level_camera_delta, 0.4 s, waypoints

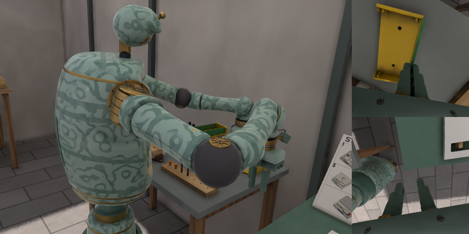R 248 437 748, 0 100 0, 69 0 -72, 26. L 309 556 1259, -3 100 3, -63 0 -78, 3. Base. Camera 658, 1 31 95, 100 -4 0

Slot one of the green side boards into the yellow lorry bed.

R500500500 L500520502500500500497 B500500500
